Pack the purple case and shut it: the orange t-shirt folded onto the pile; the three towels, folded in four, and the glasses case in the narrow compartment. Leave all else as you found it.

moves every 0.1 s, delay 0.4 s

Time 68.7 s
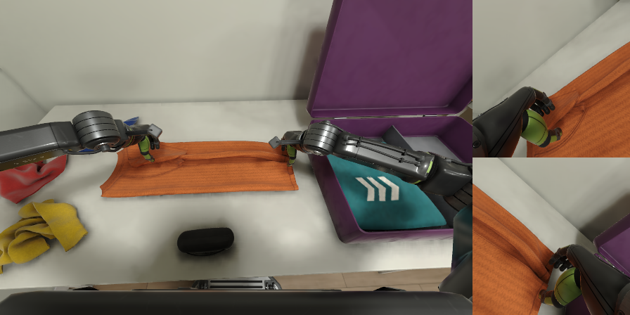C552 R546626350500600500495500600054t515513624i521581625m504582625r487582621l472584610e615573288 L434611344500600500506500400036t515479625i521427625m504428626r488427622l472425609e375550273 E500552

R500499497500498500500t500503500i500497500m500498500r500498500 L507499503500502500500t500502500i500499501m500498500r500498500l500498500
R500498494500497500500t500505500i500495500m500495500r500495500l500497499 L515499508500503500500t500504500i500497501m500496500r500496500l500496500
R501498491500495500500t500501500i500499500m501500500l500495499 L524499512500505500500i500497500
R502498489500493500500t500509499i500496500m500498500 L530500515500507500500
R502498487500492500500t499500500i500500501m500499500l500498500 L535500517500508500500
R501498487500492500500t500508499i500495500m500496500 L537500518500509500500
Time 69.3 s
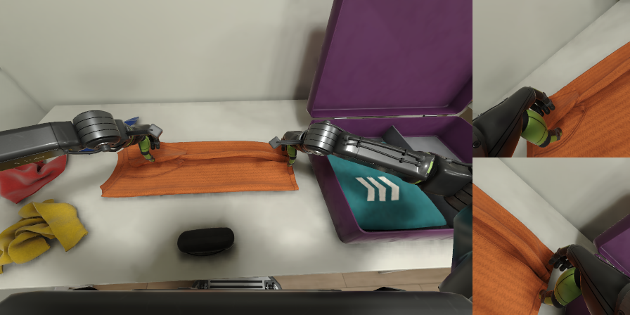C552 R546626350500600500495500600053t515513624i521581625m504582625r487582621l472584610e615573287 L434611345500600500505500400037t515479625i521427625m504428626r488427622l472425609e376550274 E500552

R501498487500492500500t500498500i500499500m500498500 L538501518501509500500
R501498488500491500500 L538501517501508500500
R500498488500491500500i500502500 L539502516500508500500e527499527
R501499489500492500500i500501500 L538502514500509500500e528499525
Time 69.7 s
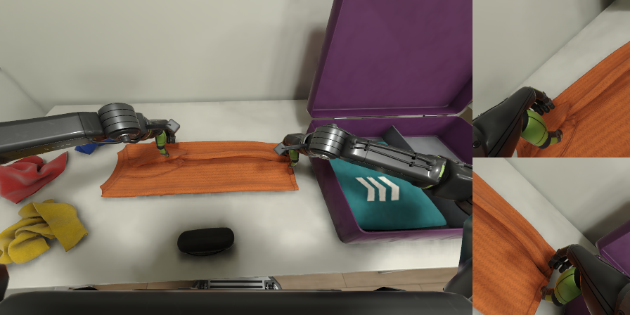C552 R546626346500600500486500599044t515519624i521577625m504579625r487577621l473579609e618572284 L445612351500600500497500400044t515483625i521424625m504424626r488423622l472421609e383550285 E500552

R500499490500491500500 L538502513501509500500e529500523
R500499490500491500500 L539503512501509499500
R500499491499491500500 L538503511500509499500
R501499492500492500500 L538502510500508500500
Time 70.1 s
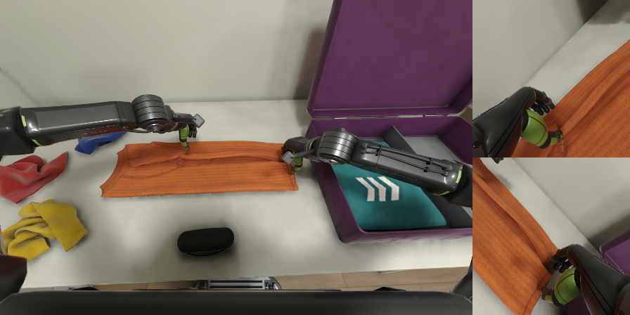C552 R547625341500600500474500597042t515519624i521575625m504576625r487577621l473579609e621570280 L461612359500600500484500401044t515483625i521424625m504424626r488423622l472421609e394550297 E500552

R500499493500492500500 L538502508501508500500
R500499493500491500500 L539502506501509500500
R500499494500491500500 L539503506501509500500
R500500494500492500500 L540504506501508499500
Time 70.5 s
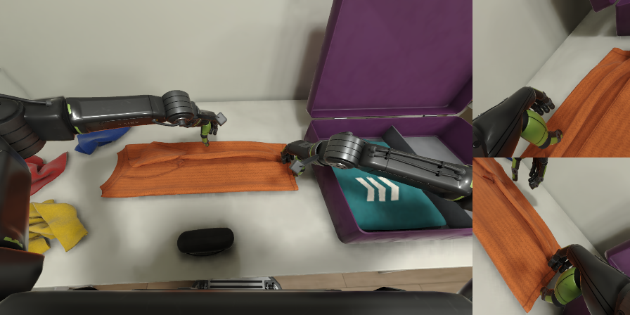C552 R547625337500600500462500592043t515518624i521576625m504576625r487577621l473579609e623569277 L478614365500600500471500404044t515483625i521424625m504424626r488423622l472421609e406551306 E500552

R500500494500492500500 L540504505500508499500
R500501495499491500500 L541504505500508499500
R500501495499491500500 L540505505501508500500
R500502495500491500500 L540506504501509500500
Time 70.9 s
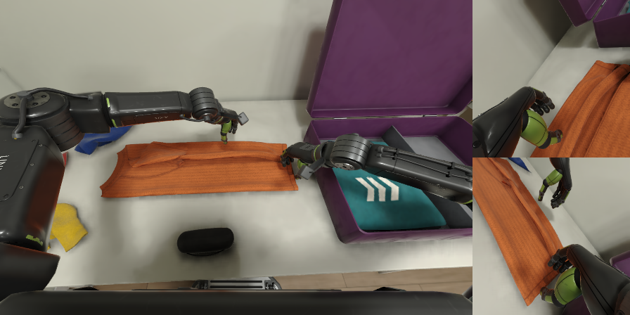C552 R547625334500600500449500586043t515518624i521576625m504576625r487577621l473579609e625567274 L496616369499600500457499410044t515483625i521424625m504424626r488423622l472421609e419553312 E500552

R500503495500491500500 L539507503501509499500
R500503496500492500500 L539508503501508499500
R500502497500492499500 L538509502501508500500
R500503498500493500500 L537509502501507500500e540519495
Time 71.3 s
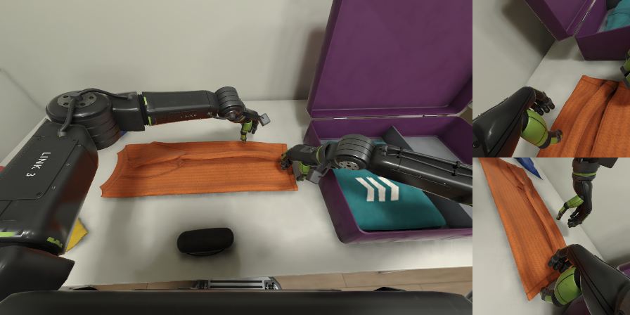C552 R547626333500600499439500580043t515518624i521576625m504576625r487577621l473579609e626566273 L512618371500600499448499415044t515483625i521424625m504424626r488423622l472421609e435555316 E500552

R499505498500495500500 L533512501500504499500e539520493
R499506498 L527515499e534517491
R498505498 L520512499
R499504498 L514510499501500500500
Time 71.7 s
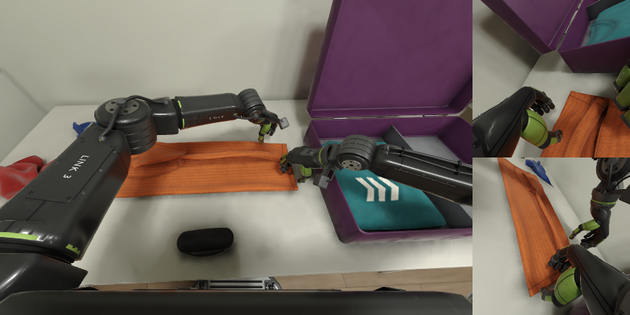C552 R548628331500600500429500570043t515518624i521576625m504576625r487577621l473579609e626566272 L531623373500600500436499423044t515483625i521424625m504424626r488423622l472421609e451560317 E500552

L507505499
hold
hold
hold
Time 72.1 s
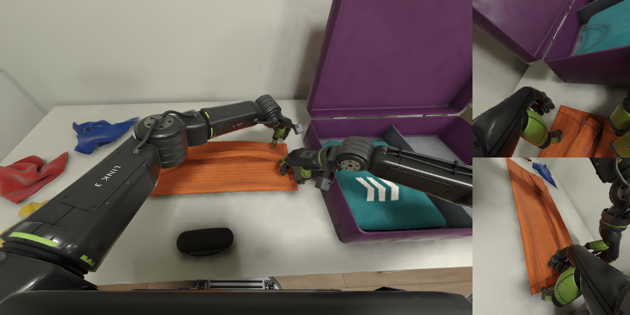C552 R547630331500600500426500567043t515518624i521576625m504576625r487577621l473579609e626567272 L544628374500600499433499426044t515483625i521424625m504424626r488423622l472421609e465567313 E500552

hold
hold
R499500499 L498498499
hold
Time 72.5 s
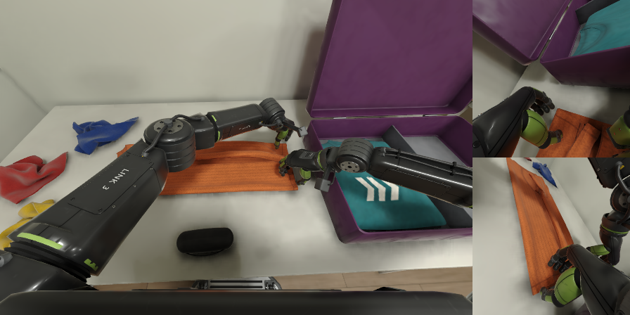C552 R548631330500600500426500567043t515518624i521576625m504576625r487577621l473579609e626567272 L546630374500600500433500426044t515483625i521424625m504424626r488423622l472421609e468568312 E500552

R498499499
L499499499
hold
R499499499
R498501499 L500500498
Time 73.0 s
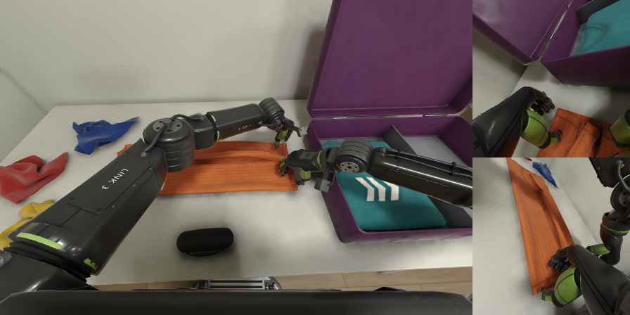C552 R548631330500600500426500567043t515518624i521576625m504576625r487577621l473579609e626567272 L545630374500600500433500426044t515483625i521424625m504424626r488423622l472421609e468568313 E500552

R497504498 L501503497
R496508498 L502506496
R495510498 L502507496
R496510498 L501508497
R498510499 L499509498
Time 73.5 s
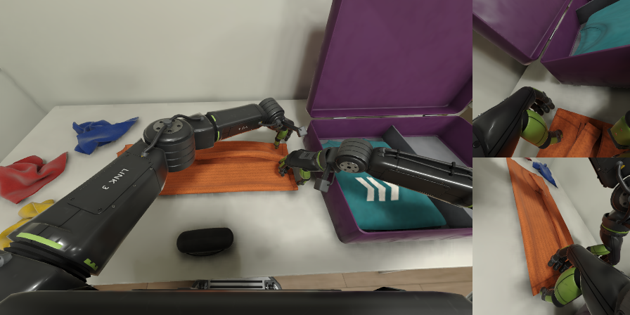C552 R547631330500600500426500567043t515518624i521576625m504576625r487577621l473579609e626567272 L546630374500600500433500426044t515483625i521424625m504424626r488423622l472421609e468568312 E500552

R500508499 L499508498
R500505499 L499506499
R500504499
Rt500499501
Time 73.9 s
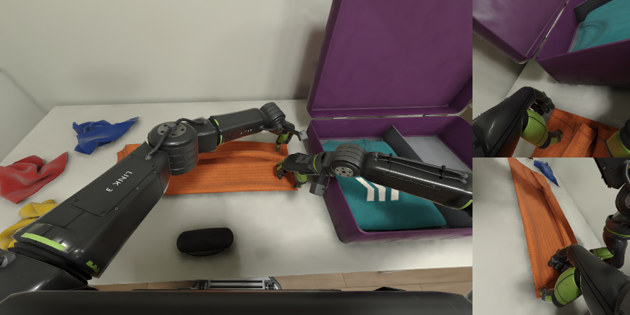C552 R546635330500600500426500567043t515518624i521576625m504576625r487577621l473579609e625569273 L547633373500600500433500426044t515483625i521424625m504424626r488423622l472421609e470570312 E500552

hold
Rm500501501 Lt500500499
hold
Ri500501501m500502501 L499503499
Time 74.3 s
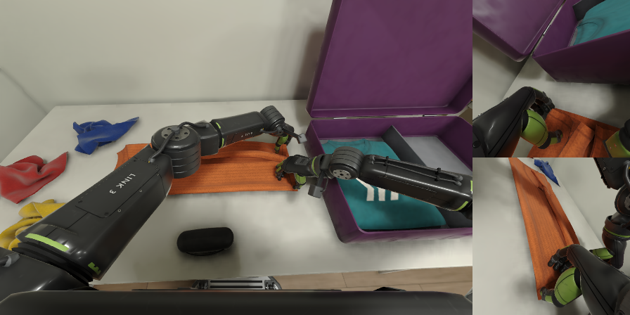C552 R546637330500600500426500567043t515518624i521576625m504576625r487577621l473579609e625570273 L547636373500600500433500426044t515483625i521424625m504424626r488423622l472421609e471571311 E500552

Rt501499500 L499504499t501500500
hold
Ri499502500 Lt501500501
hold
hold
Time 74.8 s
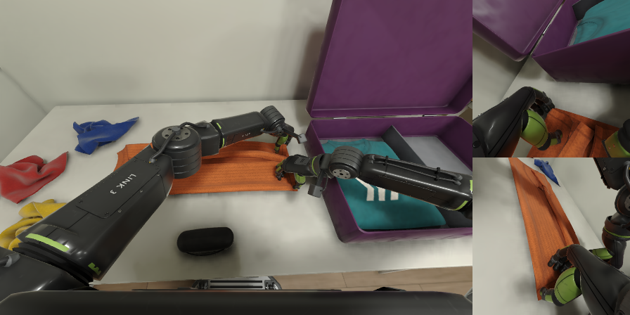C552 R546637331500600500426500567043t515518625i521576625m504576625r487577621l473579609e625570274 L547636373500600500433500426044t514483624i521424625m504424626r488423622l472421609e471571311 E500552

Rt500505500i500495500m500495500r500495500l500494500e500498501 Lt501496501i500505500m500506500r500505500l500505500
R500505499
Ri500495500m500495500r500495500l500495500 L499505499t501495500i500505500m500506499r500505500l500505500
Rt500505500i500494500m500495500r500495500l500495500 Lt501494500i500505500m500506500r500505500l500505500
Rt501505500i500494500m500495500r500495500l500495500 L499505500i500505500m500505500r500505500l500505500
Rt501505500i500494500m500495500r500495500l500495500 Lt501499500i500505500m500505500r500505500l500505500
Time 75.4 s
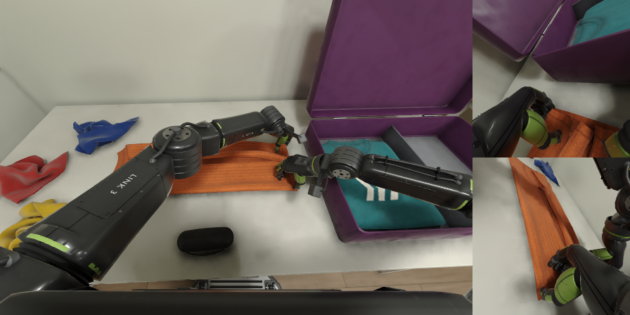C552 R546637331500600501426499567040t515518624i521574626m504574625r487574622l472575609e625570274 L547636373500600500433499426041t514482624i521426625m504427626r488426622l472424609e472571311 E500552

Rt501506500i500493500m500495500r500495500l500495500 Li500505500m500506500r500505500l500505500
Rt501506500i500493500m500494500r500495500l500495500 Li500505500m500505500r500505500l500505500
Rt501507500i500492500m500494500r500495500l500495500 Li500505500m500505500r500505500l500505500
Rt500507499i500491499m500494499r500495500l500495500 Li500505500m500506500r500505500l501505500
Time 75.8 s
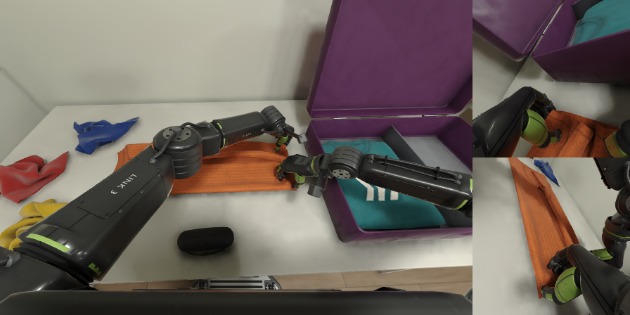C552 R546637331500600501426499567032t514521625i521569626m504568626r487568621l472569609e625570274 L547636373499600499433499426033t514481625i521433625m504434626r488432622l472430609e472571311 E500552

Rt500507500i500496499m500494500r500495500l500495500 Li500506500m500506500r500505500l501505500
Rt500506500m500494500r500495500l500495500 Li500506500m500506500r500505500l500505500
Rt501506500m500495500r500495500l500495500 Li500506500m500506500r500505500l500505500
Rt501507499m500493499r500495500l500495500 Li500506500m500506500r500505500l500505500
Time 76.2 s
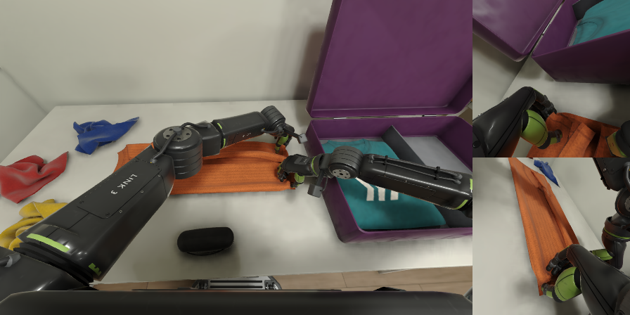C552 R546637331499600501426499567023t515525625i521565627m504563626r487562622l472563609e625570274 L547636373499600499433499426028t514482625i521438626m504440626r488438622l472436609e472571311 E500552

Rt501508499m500493499r500495500l501495500 Li500507500m500506500r500505500l500505500
Rt501507499m500493499r500495500l501495500 Li500507499r500505500l500505500
Rt501506500m500499499r500494500l500495500 Lt502486499i500506498m500503499r500506500l500506500
Rt500506500 Lt503471493i499512495m501506496
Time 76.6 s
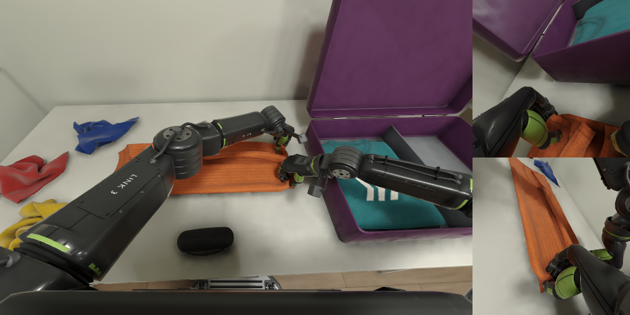C552 R546637331500600501426499567014t514531625i521562626m504558626r487556622l472557609e625570274 L547636373499600499433499426021t514482625i521445626m504447626r488444622l472442609e472571311 E500552

Rt500506500l500498500 Lt505457485i498517491m501510494
Rt501509497i500496499m501495499r500503500l500503500 Lt505460483i497518491m501510495
Rt503523490i500487496m501490497r500503500 Lm500509495
Rt505535481i499480492m501487494r500502500l500502500 Lt504462484i497518490
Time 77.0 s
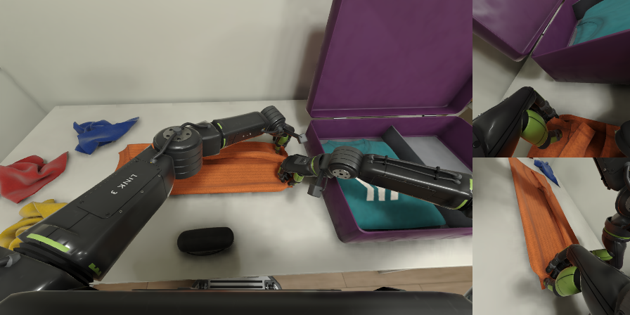C552 R546637331500600501426499567006t515536625i520561625m503555626r487549622l472550609e625570274 L547636373499600499433499426011t514479625i521453624m504454625r488451622l472449609e472571311 E500552

Rt505536479i499481491m501486493 Lt504460482i497518490
Ri500482492
Rt506534480
R501501498 L498500500
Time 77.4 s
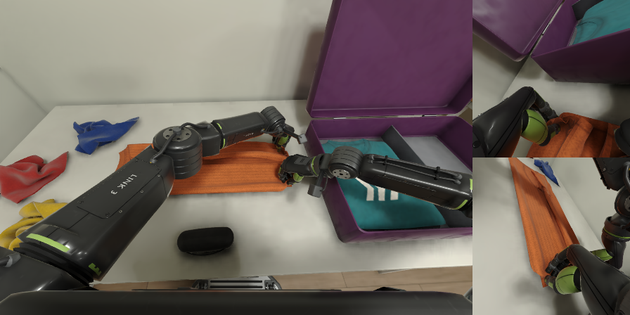C552 R546637331500600501426499567000t515542624i521557625m504555626r487550622l472552609e625570274 L547636373500600500433499426001t515471624i521455624m505455625r488453622l472451609e472571311 E500552

R500496497 L497495500
R498489497i495484493 L496488501
R496482497 L496481500
R495477497 L495476499
R494475498 L493474499
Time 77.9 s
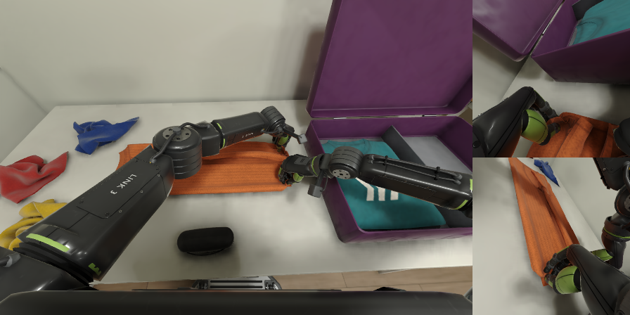C552 R546637331500600501426499567000t516544623i525555624m504554626r487550622l472552609e625569274 L547636373500600499433499426001t516470624i521454624m505455625r488453622l472451609e471571311 E500552

R493475498 L492475500
R492476498 L491476500t504461482
R490476498 L490476500
R489476498 L489476499
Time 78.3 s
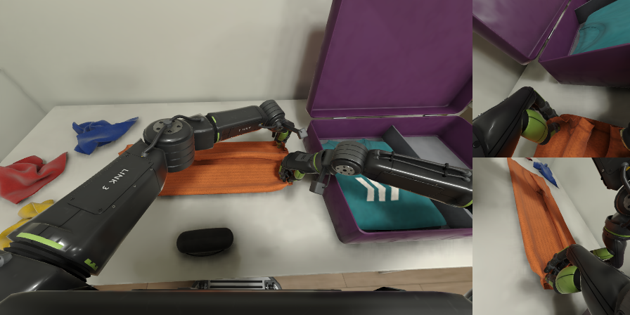C552 R545631329500600500426500567000t515545623i523556625m504554626r487550622l472552609e625567273 L546630373500600500433500426000t516470624i521454624m505455625r488453622l472451609e467567313 E500552

R490478498 L489478499
R490480498 L489480499
R491484498 L491484499
R493489499 L493488499
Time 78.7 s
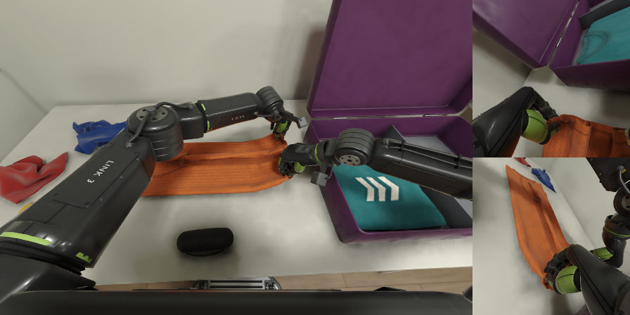C552 R542621329500600500426500567000t515545623i523556625m504554626r487550622l472552609e625565275 L542620373500600500433500426000t516469624i521454624m505454625r488453622l472451609e461561315 E500552

R496493499 L495493499
hold
hold
hold
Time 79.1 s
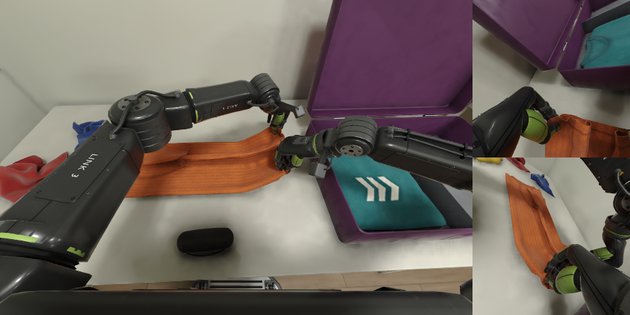C552 R538613329500600500426500567000t515545623i523556625m504554626r487550622l472552609e623563278 L538612373500600500433500426000t516469624i521453624m505454625r488453622l472451609e456557316 E500552

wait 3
R494493499 L494493499
R488487499e495494510 L488487499
R481481498 L481481500
R477478498 L477477499
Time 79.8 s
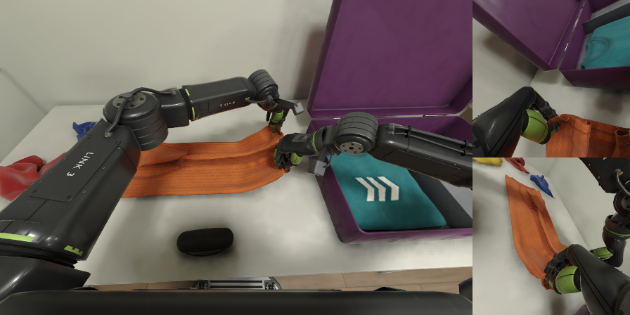C552 R537611329500600500426500567000t515545623i523556625m504554626r487550622l472552609e623562279 L537610373500600500433500426000t516469624i521453624m505454625r488453622l472451609e455556317 E500552

R473476497 L472476499
R470476497 L469476499
R468478497500501500500 L467479499
R466481498 L467481499
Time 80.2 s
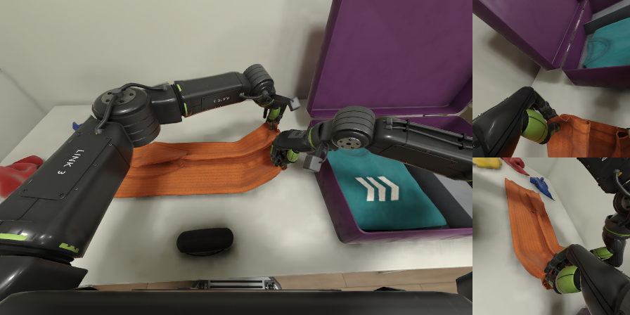C552 R533607329500600500426500567000t515545623i523556625m504554626r487550622l472552609e620560283 L533606373500600500433500426000t516469624i521453624m505454625r488453622l472451609e450553317 E500552

R465483498 L465483498
R463484497e468490526 L463484498
R463486497e467489524 L463486498
R462489497e466491522 L462489498
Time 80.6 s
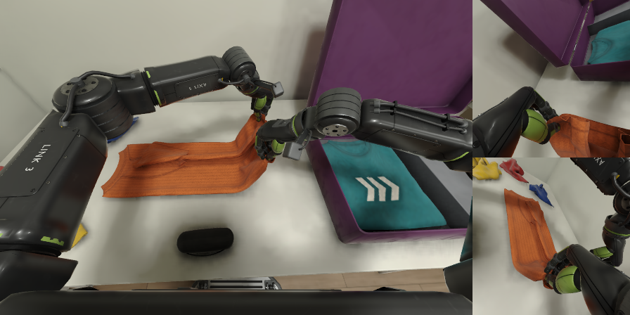C552 R521598328500600499426501567000t515545623i523556625m504554626r487550622l472552609e612558293 L521596373500600500433500426000t516469624i521453624m505454625r488453622l472451609e438549317 E500552

R462492497 L462492498
R461492498501500501500 L462492499
R461496497 L461497498
R464496498 L464496498
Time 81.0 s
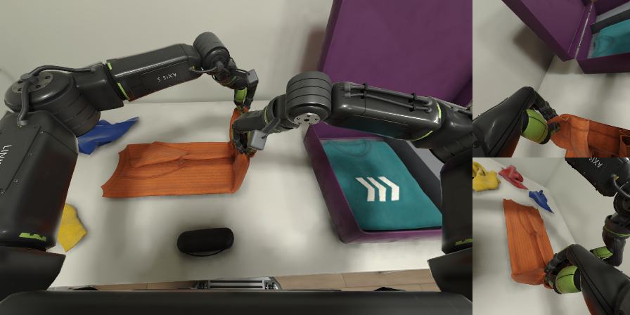C552 R506591327500600499426501567000t515545623i523556625m504554626r487550622l472552609e599553304 L506589373500600500433500426000t516469624i521453624m505454625r488453622l472451609e425546314 E500552

R478498498 L478497498
hold
hold
hold
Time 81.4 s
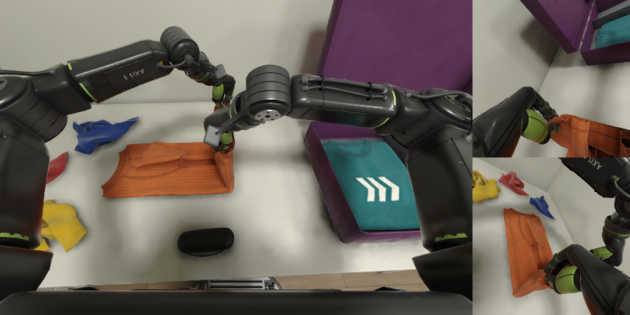C552 R492589327500600499426501567000t515545623i523556625m504554626r487550622l472552609e584552312 L492588372500600500433500426000t516469624i521453624m505454625r488453622l472451609e413546309 E500552

L501499499
L499499499
hold
hold
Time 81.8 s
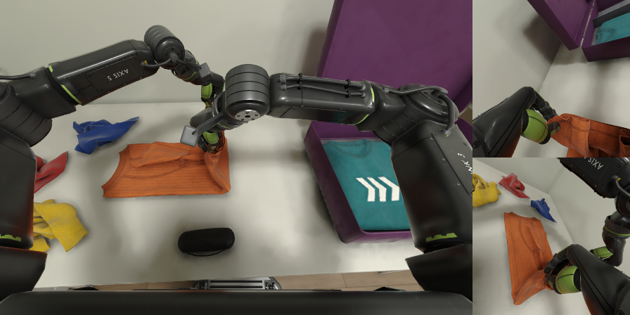C552 R484588327500600500426500567000t515545623i523556625m504554626r487550622l472552609e578551314 L484587372500600500433500426000t516469624i521453624m505454625r488453622l472451609e409546307 E500552

B500501500
B499509500
B499523500
B498537500
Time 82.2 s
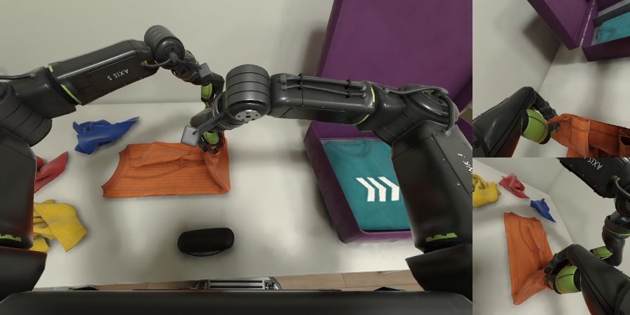C552 R484588327500600500426500567000t515545623i523556625m504554626r487550622l472552609e578551314 L484587372500600500433500426000t516469624i521453624m505454625r488453622l472451609e409546307 E500552

B497547500
B496551500
B497550500
B497542500
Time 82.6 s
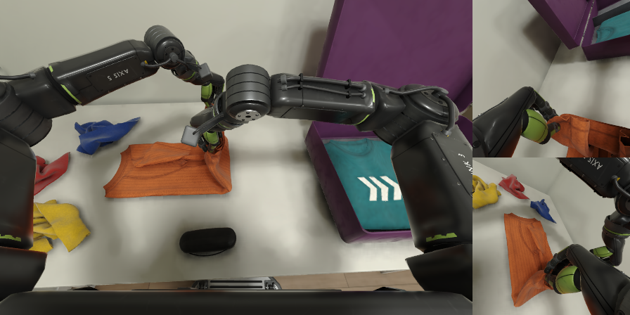C552 R483588327499600500426500567000t515545623i523556625m504554626r487550622l472552609e576551314 L483587372499600500433499426000t516469624i521453624m505454625r488453622l472451609e406546307 E500552

B498530500
B499515500
hold
hold
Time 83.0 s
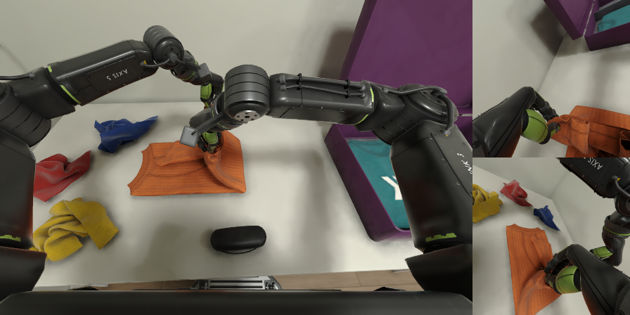C552 R484588327500600500426500567000t515545623i523556625m504554626r487550622l472552609e579551314 L484587372501600500433500426000t516469624i521453624m505454625r488453622l472451609e410546307 E500552

hold
hold
hold
hold
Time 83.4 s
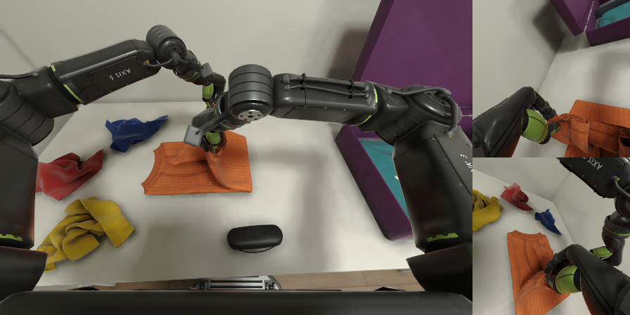C552 R485589327500600500426500567000t515545623i523556625m504554626r487550622l472552609e581552314 L485587372500600500433500426000t516469624i521453624m505454625r488453622l472451609e411546308 E500552

hold
hold
hold
hold
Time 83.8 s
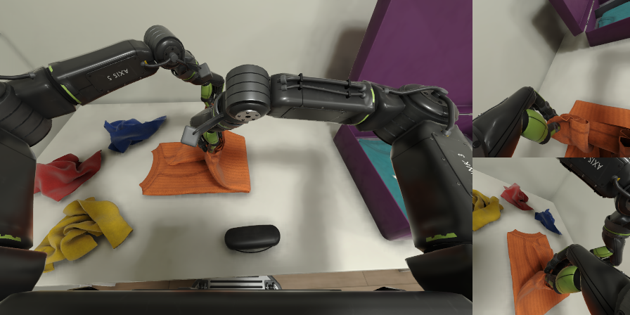C552 R484588327500600500426500567000t515545623i523556625m504554626r487550622l472552609e578551314 L484587372500600500433500426000t516469624i521453624m505454625r488453622l472451609e409546307 E500552

hold
hold
R490501499500499500500 L489501498500494500500
R479504499 L479504498500488500500
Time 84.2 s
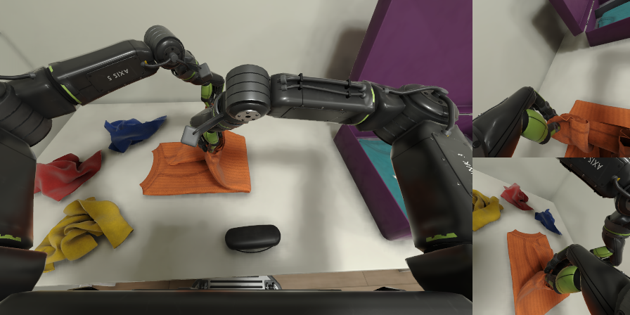C552 R484588327500600500426500567000t515545623i523556625m504554626r487550622l472552609e578551314 L484587372500600500433500426000t516469624i521453624m505454625r488453622l472451609e409546307 E500552

R473507499500499500500 L472506498500486500500
R473508499500498500500 L472507498500486500500
R475509498 L473509499500486501500
R475510498501499500500 L474511498500486501500
R475512498501498501500 L475512498500488501500
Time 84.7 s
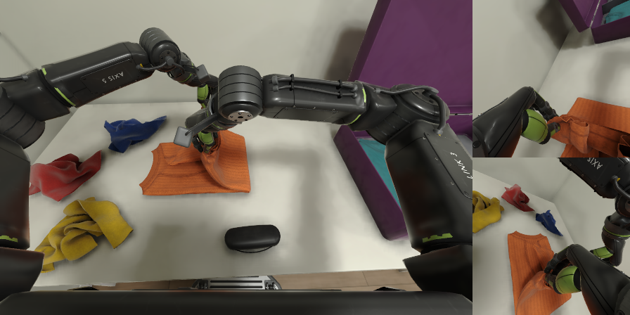C552 R480589327500600500425500567000t515545623i523556625m504554626r487550622l472552609e574552315 L479588372500600500440500420000t516469624i521453624m505454625r488453622l472451609e405546305 E500552

R474513498500498501500 L474514498500490501500
R473516498500498500500 L473516498500492500500
R472519497500498500500 L472518498500493500500
R472520497501498501500e475508498 L472520498500493500500
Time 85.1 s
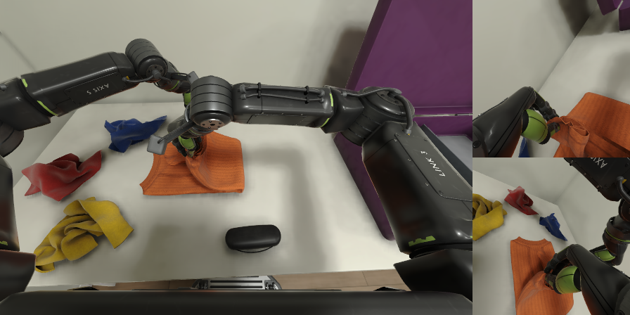C552 R470593326500600499424501565000t515545623i523556625m504554626r487550622l472552609e563554317 L469592372500600500455500410000t515469624i521453624m505454625r488453622l472451609e399547301 E500552

R473521498501498501500 L473521498500493501500
R475522498 L474522498500494501500
R476523498500499500500 L476522498500495500500
R477524498500499500500 L476524498
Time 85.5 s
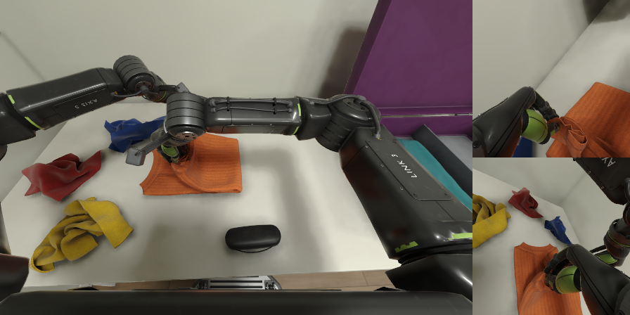C552 R457601326500600499422501562000t515545623i523556625m504554626r487550622l472552609e552558317 L456600371500600500470500405000t514469624i521453624m505454625r488453622l472451609e393550295 E500552

R477524498 L477525498e492506490
R478525497 L478526499
R480525498 L479524499
R482524498e480520488 L481523498
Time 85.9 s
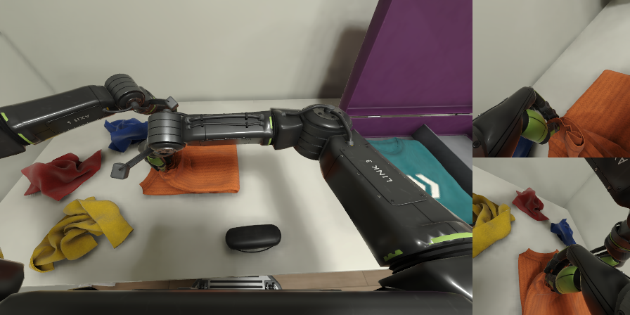C552 R445611325500600500421501561000t515545623i523556625m504554626r487550622l472552609e542562315 L444609370500600500479500402000t514469624i521453624m505454625r488453622l472451609e388554290 E500552

R484521498e482522487 L484519498
R488517498e486517489 L488515498
R493512499 L492510498
R497505499 L496504499
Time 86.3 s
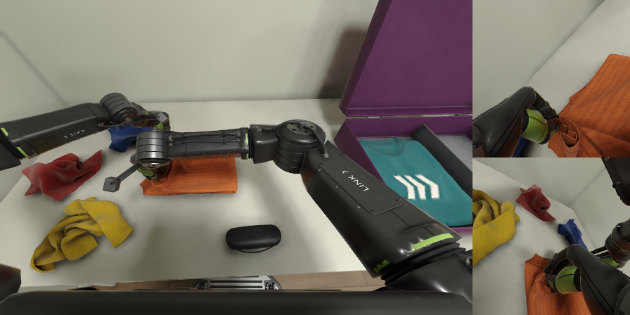C552 R436621325501600499420501560000t515545623i523556625m504554626r487550622l472552609e532569311 L436620370500600500479500402000t514469624i521454624m505453625r488453622l472451609e385558287 E500552

hold
R501499499
hold
hold
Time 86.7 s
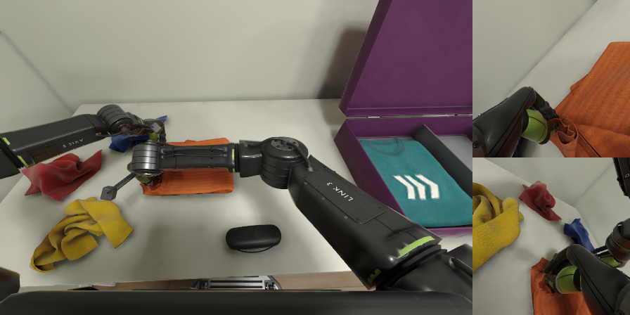C552 R430630324500600500420501560000t515545623i523556625m504554626r487550622l472552609e526575307 L429628370500600499479500402000t514469624i521454624m505453625r488453622l472451609e384560284 E500552

hold
L502499499
hold
R502499499 L502499499
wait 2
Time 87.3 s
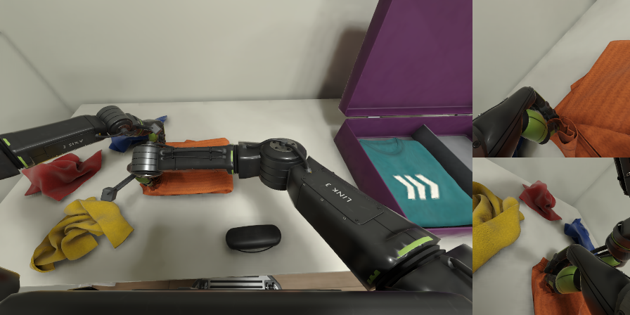C552 R429631325500600500420500560000t515545623i523556625m504554626r487550622l472552609e526576307 L428629370500600500479500402000t514469624i521454624m505453625r488453622l472451609e384560284 E500552

hold
Rt504528484i497486493m500490495r500502500l500503500 Lt505466485i497516492m500507495r499497500l499498500
Rt501507495i498499498m500503498r500512501l498510501 Lt503484494i499498499m499492499r499489501l498490501
Rt500481502i499515501m500515500r499522500l499522501 Lt501506500i500480502m499478501r499478502l499478501
Rt500472502i499519501m501520500r500518500 Lt501515501i500472501m498474500r500478500l500477500
Rt500470502i499519501m500519500r501509499l501512500 Lt501520502i499473500m498480500r501486499
